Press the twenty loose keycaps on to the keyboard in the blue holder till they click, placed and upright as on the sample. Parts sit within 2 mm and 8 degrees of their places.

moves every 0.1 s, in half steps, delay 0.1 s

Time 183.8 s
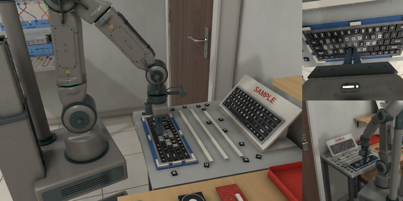C526 R501627440500600500516500401005e439506439

R528474511500498500500
R558470523500496500500
R594478534500492500500
R616482543500492500500
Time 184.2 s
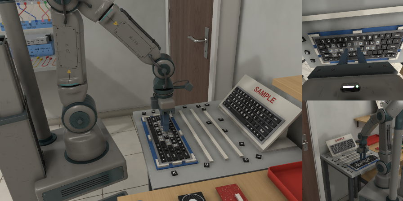C526 R509623443500600500518500402026e441506440

R628492547500492500500
R627500549500492500500
R622510545501490498500
R611516542501492498500
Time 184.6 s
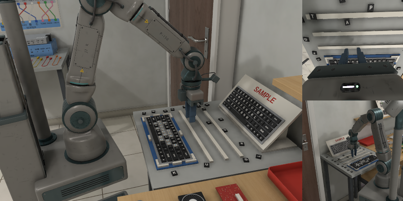C526 R534621452499600500524500403026e461510446

R581520530501494498500
R551520518
R521514507501498498500
R508506502
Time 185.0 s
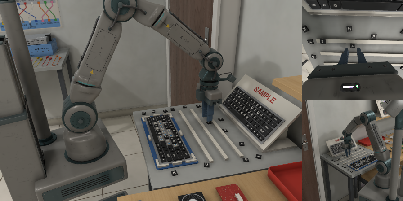C526 R549625458500600500528500404026e476517451

hold
hold
hold
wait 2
R499512497
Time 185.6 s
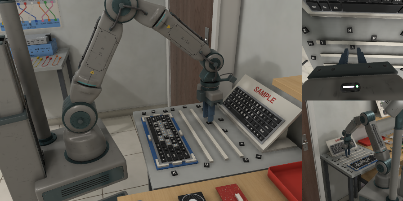C526 R549626458500600500528500404026e477517451

R499524497e512508510
R501524498
R500514500
R500506500
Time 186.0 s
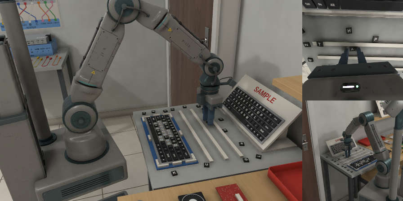C526 R549629458500600500528500404026e479518453

hold
hold
R500498500500500500486
hold
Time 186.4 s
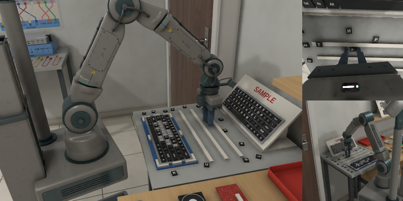C526 R549630458500600500528500404026e479518453

hold
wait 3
R500486500
R496472499
R470462501500502500500
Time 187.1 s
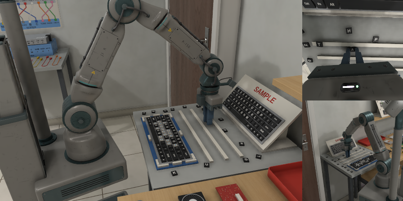C526 R549628458500600500528500404015e477517452

R440464504500504500500
R405470508500506500500
R384480509499508502500
R373492510499510502500
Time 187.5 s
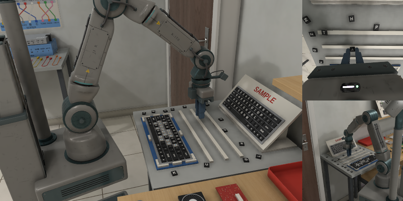C526 R539622458501600500526500403015e467513450

R370502511499510502500
R377512509499508502500
R390520509500508500500
R420524506
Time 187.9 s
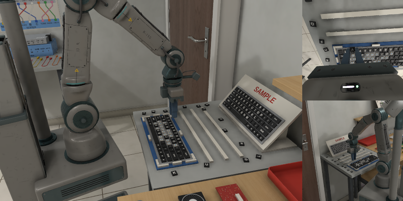C526 R513622460500600500520500402015e447507445

R448524504501504503500
R477516501
hold
R500500500
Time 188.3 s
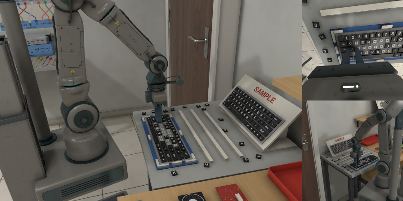C526 R501626461500600500517500401015e441506442

hold
hold
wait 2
R500504500
R500506500
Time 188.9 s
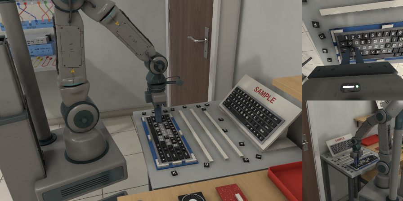C526 R501626462500600500517500401015e441506442

hold
R500500500500500500510
R500500500500500500506
hold
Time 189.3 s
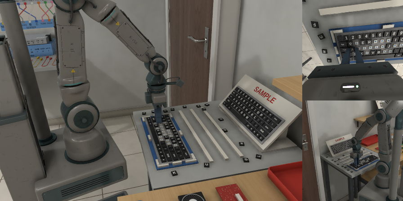C526 R501627462500600500517500401024e442506443

hold
R500498500
R506494502
R510488501
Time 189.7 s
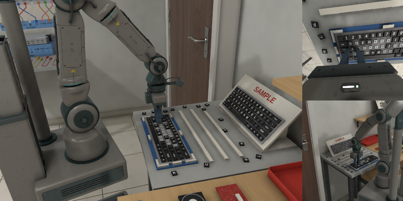C526 R501627462500600500517500401021e442506443

hold
hold
hold
R500500500500500500486
hold
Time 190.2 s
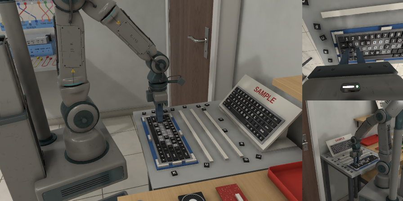C526 R502626462500600500517500401021e442506443

hold
hold
R502506501
R500516500
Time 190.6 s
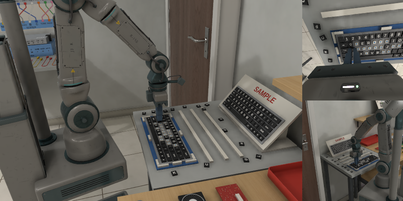C526 R502626462500600500517500401005e442506443

R500520500
hold
R500510500
hold
hold
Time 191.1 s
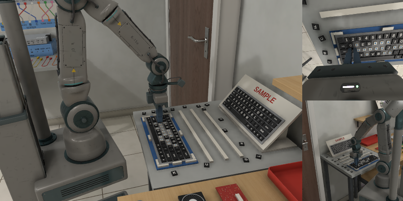C526 R502627462500600500517501401005e443506443

R500496500498500499500
R498484506498502499521
R492476531500508500500
R486476565500514500500
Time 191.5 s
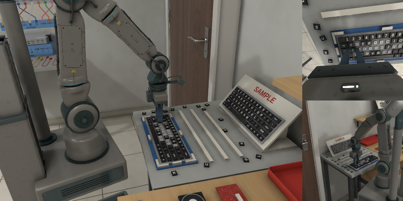C526 R502625464500600500514500401026e441506443

R480488596500520500500
R474500607500524500500
R478510588502520501500
R487516555502514501500
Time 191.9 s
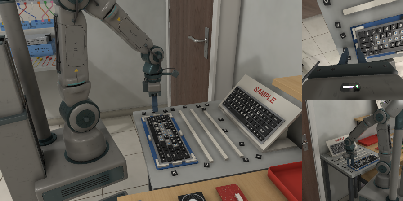C526 R498624481500600499501499400026e442506445

R494512525
hold
hold
hold
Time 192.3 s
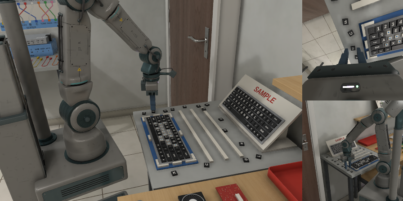C526 R497626486500600500497500400026e445507448

hold
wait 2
R501514498
R501526496
R503526499498500499500
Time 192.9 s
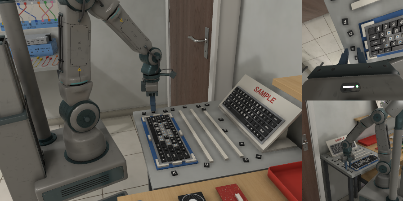C526 R497627486500600500497500400026e445507449

R500516500
hold
hold
hold
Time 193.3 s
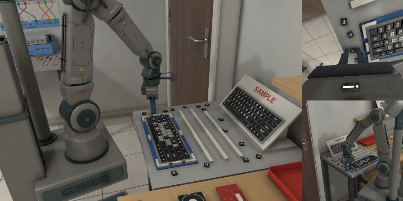C526 R497630486500600499497499400026e448508451

R501500498500500500486
hold
hold
hold
hold
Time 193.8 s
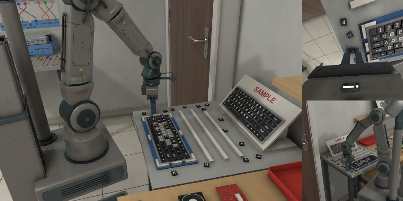C526 R497630486500600499497499400016e448508451

hold
R500484500
R501468496500502500500
R503460476500518500500
R506466447500538500500
R508472414502560501500
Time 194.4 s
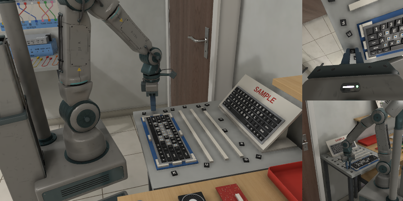C526 R498624483500600499489499401016e442506446

R511480394500574500500
R514488385500582500500
R514496383500584500500
R514502383500584500500
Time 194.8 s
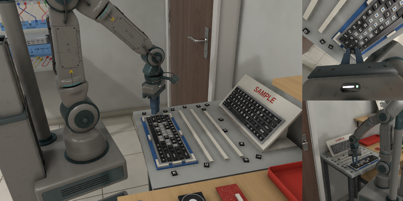C526 R499621465500600500448500415016e436506440

R512508382498582499500
R512514389497578501500
R511520399497572501500
R511524426498554499500
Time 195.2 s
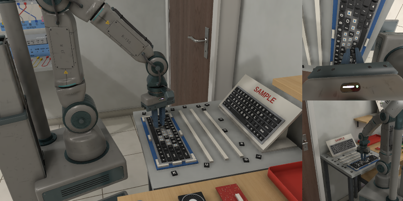C526 R502622441500600501410500457016e435506438

R506524454498532499500
R503514478498514499500
R502506492
hold
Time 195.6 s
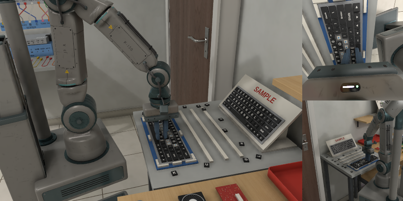C526 R503626430500600500401500483016e440506438

hold
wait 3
R500504500
R500506500
hold
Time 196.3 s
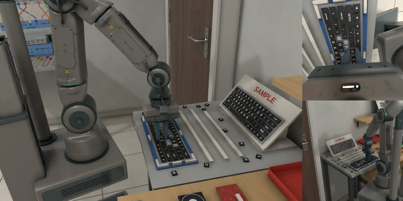C526 R503627430500600500401500483016e441506439

R500502500500500500510
R500500500500500500506
hold
hold
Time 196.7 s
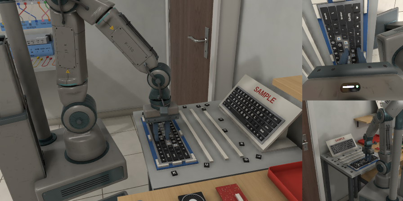C526 R503627430500600500401500483022e441506439

hold
R500494500
R500488500500500500486
hold
R499498502
